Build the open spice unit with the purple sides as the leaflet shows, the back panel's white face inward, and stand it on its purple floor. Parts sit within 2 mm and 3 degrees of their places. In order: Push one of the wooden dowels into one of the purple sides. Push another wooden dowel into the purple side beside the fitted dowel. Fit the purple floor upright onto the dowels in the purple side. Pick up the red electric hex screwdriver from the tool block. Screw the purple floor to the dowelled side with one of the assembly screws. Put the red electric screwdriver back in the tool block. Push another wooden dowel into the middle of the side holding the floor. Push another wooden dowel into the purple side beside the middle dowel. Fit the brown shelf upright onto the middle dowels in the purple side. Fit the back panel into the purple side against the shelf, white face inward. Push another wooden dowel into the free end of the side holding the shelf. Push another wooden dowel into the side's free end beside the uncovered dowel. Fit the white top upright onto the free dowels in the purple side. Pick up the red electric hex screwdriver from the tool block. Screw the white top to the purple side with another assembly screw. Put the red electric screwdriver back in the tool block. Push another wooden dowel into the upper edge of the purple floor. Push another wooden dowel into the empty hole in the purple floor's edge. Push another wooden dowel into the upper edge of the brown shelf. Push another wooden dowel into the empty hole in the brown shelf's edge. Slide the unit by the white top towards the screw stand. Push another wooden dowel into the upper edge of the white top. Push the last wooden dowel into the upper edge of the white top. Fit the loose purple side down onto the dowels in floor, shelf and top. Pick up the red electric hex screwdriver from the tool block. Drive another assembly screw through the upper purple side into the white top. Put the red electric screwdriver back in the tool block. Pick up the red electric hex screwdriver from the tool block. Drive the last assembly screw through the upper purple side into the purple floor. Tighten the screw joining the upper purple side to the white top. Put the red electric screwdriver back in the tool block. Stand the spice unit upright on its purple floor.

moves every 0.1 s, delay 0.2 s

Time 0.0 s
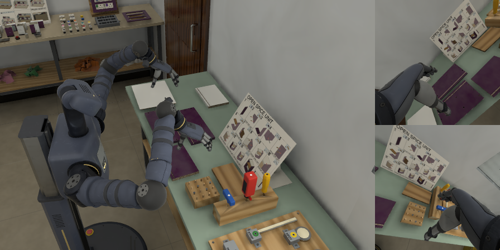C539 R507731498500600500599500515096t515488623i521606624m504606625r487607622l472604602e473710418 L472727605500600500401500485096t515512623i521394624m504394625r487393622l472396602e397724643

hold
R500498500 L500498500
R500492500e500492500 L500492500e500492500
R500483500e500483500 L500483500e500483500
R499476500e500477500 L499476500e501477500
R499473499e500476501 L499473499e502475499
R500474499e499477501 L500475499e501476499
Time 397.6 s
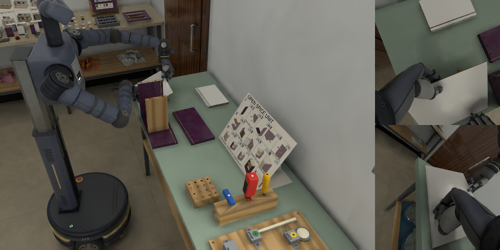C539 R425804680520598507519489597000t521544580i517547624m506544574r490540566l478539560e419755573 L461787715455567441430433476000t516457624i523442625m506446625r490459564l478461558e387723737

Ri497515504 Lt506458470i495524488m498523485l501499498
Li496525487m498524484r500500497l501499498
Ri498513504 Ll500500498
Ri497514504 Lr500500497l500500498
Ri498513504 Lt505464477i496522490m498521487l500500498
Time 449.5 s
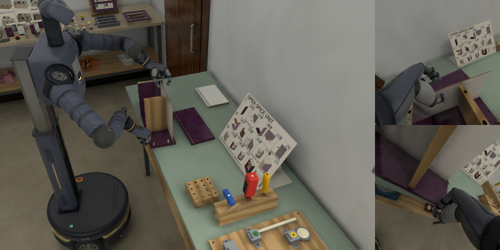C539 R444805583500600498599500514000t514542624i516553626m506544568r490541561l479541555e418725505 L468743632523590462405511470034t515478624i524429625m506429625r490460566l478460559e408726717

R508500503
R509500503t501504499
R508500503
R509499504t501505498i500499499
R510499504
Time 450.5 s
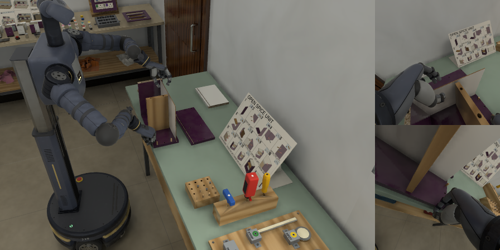C539 R450805585501600499599500514000t514541624i517551625m506544568r490541561l479541555e420725508 L468743632523590462405512470034t515478624i524429625m506429625r490460566l478460559e408726717

R499500500t501504498
R494500498
R491494496
R490485496e498491493
R492475497e500485493
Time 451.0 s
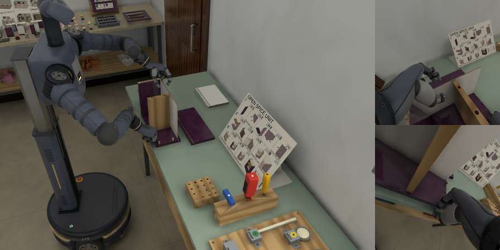C539 R451805586501600499599500514000t514542623i517554625m506544568r490541561l479541555e420725508 L468743633523590462405511470034t515478624i524429625m506429625r490460566l478460559e408726717

R495470498
R498475500t501498501i500500501m500500506r500499505l500499504
Rt500499501
Rt501497500
R500500500t503519491i504480490m500500499r500500499l501500500
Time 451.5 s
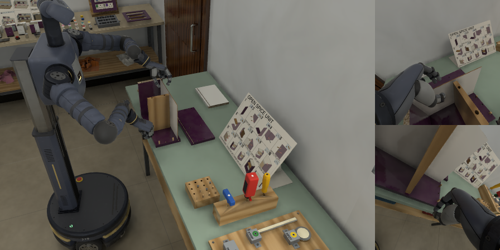C539 R447794584501600499599499514000t514542623i517554625m506544569r490541562l479540556e420719504 L468743633523590462405511470034t515478624i524429625m506429625r490460566l478460559e408726717

Rt506537478i508464476m500500497r500500497l501500497
Rt508545467i511458464
Rt507537475i509465473m500500497r500500497
Rt508529482i508472481m500500497r500500497l501500498 L500492500
Rt507507496i501501501m500500497l500500498 L500480500
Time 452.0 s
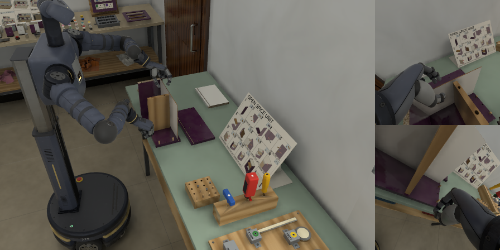C539 R448793584501600499599500514000t511545622i517550624m506544571r490540563l479540557e420719504 L468743632523590462405511470034t515478624i524429625m506429625r490460566l478460559e408726717

Rt505498502i499510508m500500497r500500497l500500498 L500472500
Rt504491506i499515509r500500497l500500498 L499471500
Rt503483509i498520509m500500497l500501498 L500479500
Ri500518507m500500497r500501497l500501498 L500490500
Rm500499498r500502499l500501499
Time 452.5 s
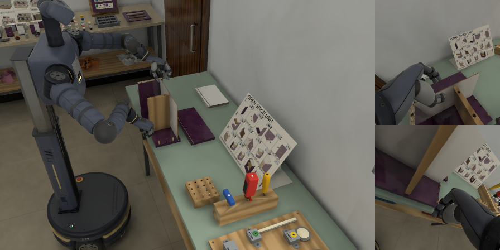C539 R448793584501600499599500514000t511556616i520536617m506546568r490540559l479540554e420719504 L468733633523590462405512470034t515478624i524429625m506429625r490460566l478460559e411721716

Rm500498500r499502501l500500501
Rm500498501
Rt503492502m500499502r500500502l500500502
Ri501508503 B505500495
Rl501500501 B518500483
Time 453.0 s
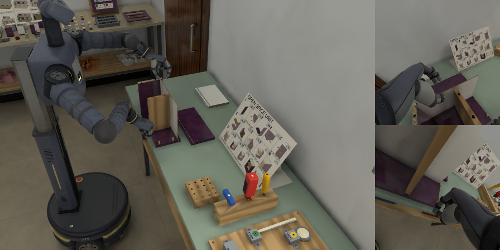C539 R448793584501600499599500514000t509548621i520547621m506544566r490542558l478541553e420719504 L468731633523590462405511470034t515478624i524429625m506429625r490460566l478460559e411720716

Rm500500501r500500501 B534499469
R505503499t502510496i501490496m500500501 L506503498 B543498460
R506504498t505530485i504471484 B542499461
Rt509543470i507460469m500500499r500500499l500500499 L503502498 B532499472
Rt509536475i507466474m500500497r500501497l500500498 B515500486
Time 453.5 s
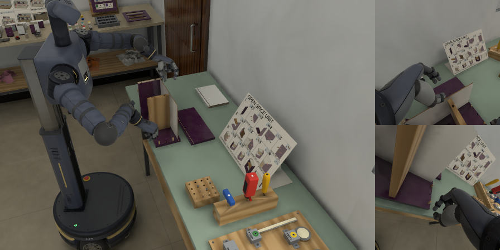C539 R457793577501600498600499506000t512542622i521552623m506544568r490542560l479540554e423719499 L481730623520590460403512477034t515478624i524429625m506429625r490460566l478460559e431720710

Rt508519489i506488491m500500497
R489496503t506506498i502504504m500501498r499501497l500501498
R491497502t505499501i501510507m500501498r499501497l500501498
Rt503493504i500514509l500501498 L499499500
Rt502485507i501519510m500501497r500501498l500501498
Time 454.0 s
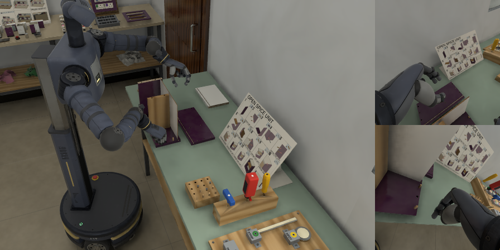C539 R464793571500600499600500501000t510558614i521530612m506547566r490542557l478541552e425719495 L491731616518590460402511483034t515478624i524429625m506429625r490460566l478460559e445720706

Rt500482509i501519509m500500498r500501498
Rt500486506m500497499r500500501l500500501
Ri499508503m500496502r500499503l501499503
Rm500497503r500498504l501498504
Rt503516493i502484493m500499504r500499504
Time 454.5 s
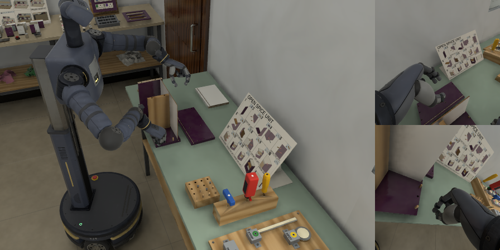C539 R464794571500600498600500501000t510544622i521552624m506547563r490543555l478542550e425719495 L492732616517590460402511482034t515478624i524429625m506429625r490460566l478460559e445720706

Rt506534480i506466479m500500502r500499502
Rt509542469i504460468m500500499r500500499l500501499
Rt507527480i504478483m500500497r500501497l500501498
Rt506514492i506490493m500501498 Lt500504501i500493500m500498500
Rt505506499i503500501m500501498r500501498l500501498 Lt499521501i500475498m500484500r500500507l500500502
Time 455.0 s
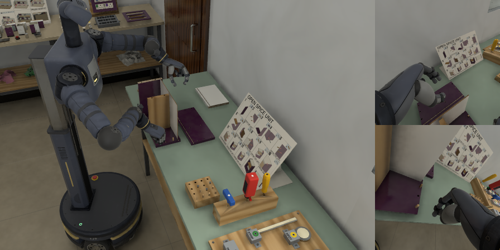C539 R464793571500600499600500501000t510559614i520533613m506545566r490541559l478540554e425719495 L491731616518590460402511482034t515478624i524429625m506429625r490460566l478460559e445720706

Rt504500501i500504503r500501498l500501498 Lt499540495i499461493m499463495r497482537l500497525
Rt503493504i501511506m501501498r500501498l500501498 Lt500549484i497455485m498454489r496443547l496469545
Rt502486508i501517508m501501498r500501498l500501498 Lt499538482i498464483m498461486r494414528l491427531
Rt501482510i500520509m500499498 Lt500521486r498426502l490419499
Rt501485507i501515506m500497500r500500501l501499501 Lt501507494m500487492r502460489l496448483
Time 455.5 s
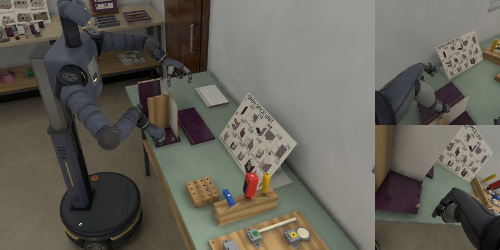C539 R463793571500600498600500501000t510559615i520534615m506548564r490543555l478542550e425719495 L490731616518590459402511483096t515515621i523391619m505395621r488444603l478458585e445720706

Rm500496502r500499503l501498503 L500500500t501502497r503487493l500481486
Rt502496501m500497503r500498504l501498504 L501501501l501495495
Rt503514494i502486495m500498504r500498504l501499504 L506509513502499501500m500499499l500497496
Rt506533481i505469482m500499502 L513519530504498502500l499498497
Rt509543468i504461470m500500499r500501500l501500500 L517525540504498503500
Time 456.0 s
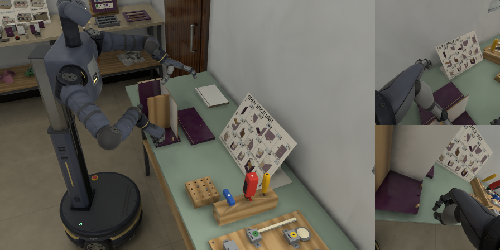C539 R463793571500600498600500501000t511541624i521553623m506545564r490543556l478541551e425719495 L490731616518590459402512483096t515536607i522370607m504370609r487370605l470378587e444720706

Rt508529477i505476481m500500497r500501498l500501498 L518526542504498503500
Rt507517489i506487490m500501498r500501497 L519526541505497502500
Rt506508497i504498499m500501498l500501498 L518526539505497502500e483500522
Rt504501501i501503503r499501498l500501498 L518526539505498503500
Rt503495503i501510506m500501498r499501498 L518526540505498503500
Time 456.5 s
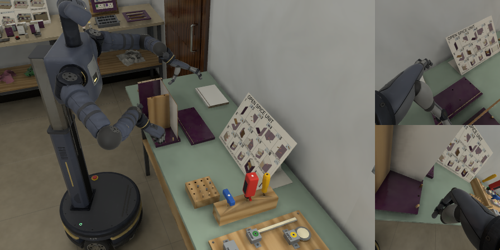C539 R463793571500600498600500501000t510560613i521531612m506547565r490542558l478541552e425719495 L499743636515593467403509479096t515536606i522370607m504370608r488369604l470377586e436723718

Rt502488506i501515508m500501498r500501498l500501498 L518526540505497502500
Rt502482509i501520509m501499498r500501498l500501498 L518526540505497502500
Ri501516507m501496500r500500501l500499500 L518526540505497502500
Rm500496502r500499503l501498503 L518526539505497502500
Rt502494502m500497503r500498504l501498504 L518526540505498503500e494499506
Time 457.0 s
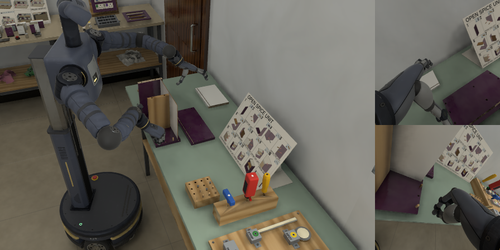C539 R463793571500600498600500501000t510551619i521544620m506549563r490543555l478543550e425719495 L508758658511597477403506476096t515536606i522370607m504370608r488369604l470377586e428724726

Rt503514494i502486494m500498504r500499504l501499504 L518525540505498503500e496499504
Rt506533481i505468481 L518525540505497502500e497501502
Rt509543468i504461470m500500499r500500499l501500500 L518526539505497502500e499504499
Rt507530477i504476482r500501497l500501498 L519526540505497502500e502503497
Rt507518488i507486489m500501498 L518526539505497502500
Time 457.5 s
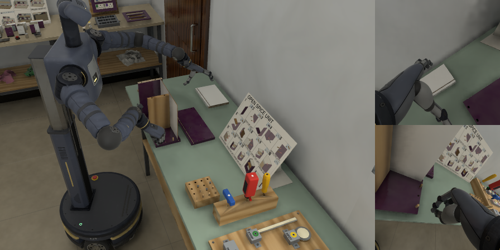C539 R463793571501600498600500501000t512554619i522541619m506544567r490542560l478541554e425719495 L518772680507599486404503472096t515536606i522370607m504370608r488369604l470377586e425724729

Rt506508496i504497498m500501498r500501497l500501498 L518526540505498502500
Rt505501500i502502502m500501498l500501498 L518526540505498502500
Rt503495504i502509505m500501498r500501498 L518526539505497502500
Rt502488507i501515507m500501498r499501498l500501498 L518526538505497502500
Rt502483509i501519508m500499498r499501498 L513527528504498502500
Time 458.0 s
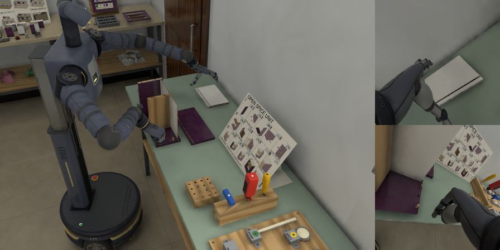C539 R463793571501600498600500501000t510559615i521533614m506548564r490543556l478542551e425719495 L527786702503600495405501468096t515536606i522370607m504370608r488369604l470377586e427727725

Ri501515506m501497500r500500501l500499501 L507526515
R500500500m501496502r500499503l501498503 L503518505
Rm500497504r500498504l501498504
Rt503514494i502487495m500498504r500498504l501499503 L500500500
Rt506533481i505469482
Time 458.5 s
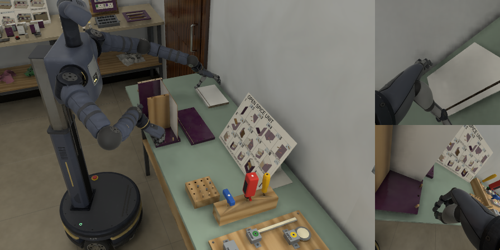C539 R463793571500600498600500501000t511542624i521552623m507546563r490543556l478542551e425719495 L533800715499600500406499465096t515536606i522370607m504370608r488369604l470377586e432731718

Rt508542468i504462471m500500499r500501500l501500500
Rt507529477i505476482m500500497r500501498l500501498
Rt507518489i507486489m500500498r500501497
Rt505507497i504497498m500501498l500501498
Rt504501501i502502502r500501498l500501498
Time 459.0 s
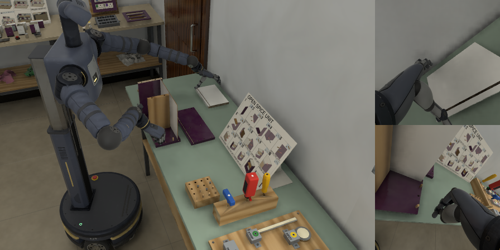C539 R463793571500600498600500501000t510561613i521531612m506547565r490542558l478541553e425719495 L533800715500600500406500465096t515536606i522370607m504370608r488369604l470377586e432731718

Rt503495503i502510506m500501498r500501498
Rt502488506i501516508m500501498r500501498l500501498
Rt501482509i501520509m500499498r500501498
Rm501497500r500500501l501499501
Rt501490504m501496502r500499503l501498503
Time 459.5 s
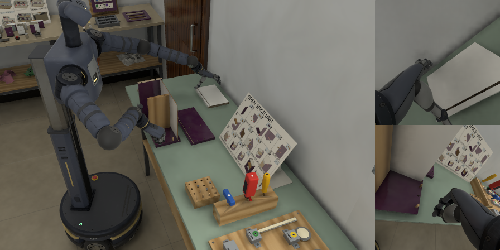C539 R463793571500600498600500501000t510555617i520539617m506549563r490543555l478542550e425719495 L533800715500600500406500465096t515536606i522370607m504370608r488369604l470377586e432731718

Rt502502499i501497499m500497504r500498505l501498504
Rt505525486i504476487l501499503 L500505504
Rt508540472i506462472r500500501 L499513507500499500500
Rt509538471i509464471m500500498r499501498l500501499 L499516506
Rt508521486i507484488m500500497l500501498 L500515502
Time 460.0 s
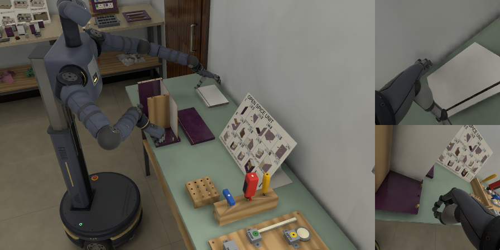C539 R463793571500600498600500501000t510546622i520549622m506545566r490542559l479541553e425719495 L533800715500600500406500465096t515536606i522370607m504370608r488369604l470377585e432731718

Rt506508497i503502503m500501498r500501497 L500513501
Rt505499502i499510508m500501498l500501498 L500513500
Rt503493505i501515510r500501498 L500509500
Rt501485507i501519510m500501498r500501498l500501498 L500504500
Rt501480509i501523511m500499499r499501498l500501498
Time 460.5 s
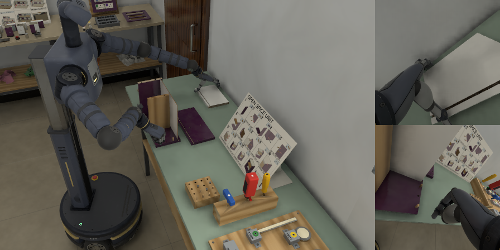C539 R463793571500600498600500501000t510560614i521531612m506548564r490543556l478542551e425719495 L532808717500600500407500464096t515536606i522370607m504370608r488369604l469376585e433735714

Ri501516507m501497500r500500501l500499501
Rm501496502r500499503l501498503 Lt500497503i499502502m500502502r500502502l501503504
Rt502502500i500497500m500496503r500498504l501498504 Lt500490509i499511509m500511509r500511509l502510510
Rt504524488i503476488m500498504r500498504l501499503 Lt500491509i500512510m500512510r500512510l502510510
Rt508540474i506462473m500499501r500499501 Lt500500499i500512509m500512509r500512509l501505505
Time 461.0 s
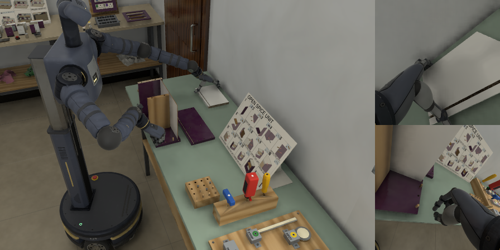C539 R463793571501600498600500501000t511540623i521554624m507546564r490543556l478542551e425719495 L533809717500600500407500464096t515537606i521371607m504370608r488370605l470377586e434735713

Rt509540471i509463469m500501498r500501498l500501499 Lt500496502i500502500m500499498r500501500l500497497
Rt509524484i508481485m500500497r500501497l500501498 Lr500501500
Rt506509495i503502503m500500498 Lt500489508i500501500m500501499l500499499
Rt505501501i499509509m500501498r500501498l500501498 Lr500499499
Rt504494503i501514510r500501498l500501498 Li500503502
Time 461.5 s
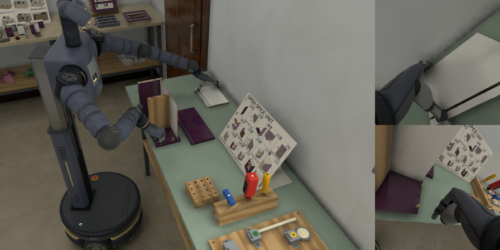C539 R463793571501600498600500501000t509560613i522527608m506547564r490542557l478541552e425719495 L533809717500600500407500464096t515536607i521377613m504376614r487378612l472386595e434735714

Rt502486506i501518510r500501498 L492504505t499493505i500504502e493498511
Rt501481509i500522511r499501498l500501498 L481504509t499494504
Ri501517507m500497500r500500501l501499501 L473504513m500503501
Rm500497502r500499503l501499503 L470504514t497496502i500505503r501500500
Rt502499500i501499499m500497504r500498505l501498504 L471504515
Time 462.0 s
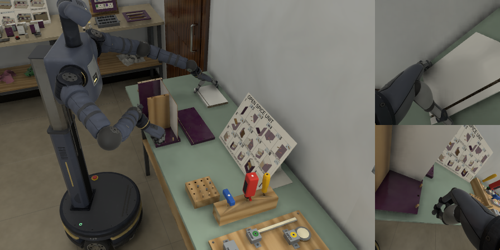C539 R464793571500600499600500501000t511550618i521545621m506548563r490543554l478543549e425719495 L530808718500600499407499464096t516532611i521375612m504376614r487376610l472387596e431734718

Rt504523489i504477488l501499503 L472504514
Rt508539475i507462473 L472504513
Rt509539472i510463470m500500498r500501498l500501499 L472504513
Rt508524484i508481486m500500497l500501498 L471504514
Rt505509495i503502503m500501498 L471504514t497496502m500504502r500501501
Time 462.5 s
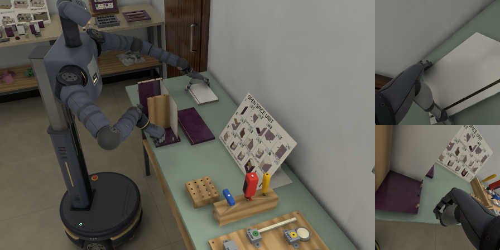C539 R463793571500600499600500501000t508552618i519540618m506544567r490542559l479541553e425719495 L515808724500600499407500464096t515532611i521375612m504376614r488376610l472387596e418732730

Rt504500500i497510508m500501498r500501498l500501498 L471504514
Rt503494504i501514510r500501498 L472504513
Rt501486507i501518510m500501498r500501498l500501498 L471504513e479488515
Rt500480509i502521510m500500498r500501498l500501498 L471504513t499496502r499502501
Rm500497500r500500501l500499501 L471504514
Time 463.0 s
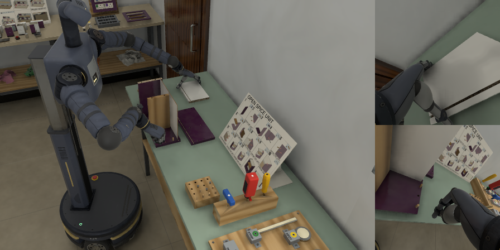C539 R463793571500600499600500501000t511559613i519534615m506548564r490543556l478542551e425719495 L501808731500600500407500464096t514533610i521376612m505377615r488376611l472386596e406728739

Rt501490504m500496502r500499503l501498503 L471504514
Rt502501500i500498499m500497504r500498504l501498504 L471504514
Rt504524489i503476487m500498504r500498503l501499503 L471504513
Rt508540475i507461472m500500501r500499501 L471504513
Rt509539473i510463470m500500498r500501499l500501499 L472504513
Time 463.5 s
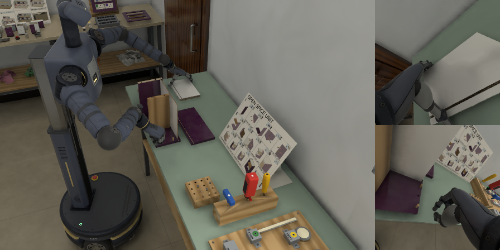C539 R463793571500600499600500501000t511541622i521553625m506545565r490543558l478541552e425719495 L487808737500600500407500464096t515534609i521376613m505377615r487377611l472386595e395722745

Rt509524484i508480485r500501497l500501498 L480504510
Rt506509495i503502503m500501498 L490504505
Rt505501500i499509508m500501498r499501498l500501498
Rt504494504i501514510r499501498l500501498 Lt499496503i500503502m500503501r501501500
Rt502486507i501518511m500501498r500501498 Lt500498501i500501500m500501500r500501500l500499500
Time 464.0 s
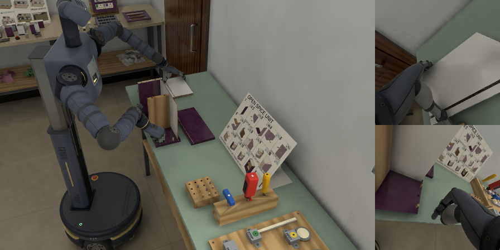C539 R463793571501600499600499501000t509559613i522528611m506547565r490542557l478542552e425719495 L477808741500600500407500464096t515534609i521376613m504377615r487377611l472386595e388716748

Rt501480509i500522511m500500498r500501498l500501498 Lt501500500i500499500m500499500r500499500
Rt501484507i501517507m501497500r500500501l501499501 Lt500502497i500498498m500498498r500498499l500498498
Rm501496502r500499503l501498503 Lt500503497i500497497m500497497r500496497
Rt502500500i501499499m500497504r500498505l501498504 Li500496496m500496496r500496496l500496496
Rt504523489i504477487l501499503 Lm500496497r500496497
